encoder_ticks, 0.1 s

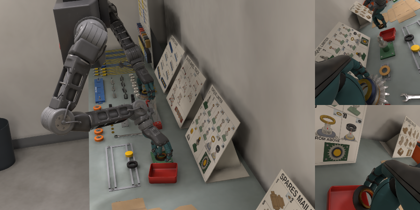R joints -38 25 -18 126 -30 -77 87, 259 -286 107, 0 0 -100, 63 -77 0, 51, tips 14 14 124, 24 79 125, 6 80 125, -10 42 56. L joints 62 77 -115 136 30 -25 18, 261 178 198, 1 -1 -100, -43 90 -1, 82, tips 15 1 125, 24 -95 125, 6 -96 125, -10 -43 56. Torso joints 614. Camera 85 -1766 1024, 11 90 -41, 98 -16 -9
1612,2334,1842,3477,1706,1176,3036,51,14,14,124,24,79,125,6,80,125,-10,42,56,2748,2928,739,3598,2391,1763,2253,82,15,1,125,24,-95,125,6,-96,125,-10,-43,56,614

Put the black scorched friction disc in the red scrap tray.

1630,2318,1831,3404,1687,1224,3061,36,15,31,122,23,70,124,6,73,123,-10,42,57,2749,2930,739,3600,2393,1762,2252,67,18,-49,118,22,-68,125,6,-71,122,-10,-43,56,614
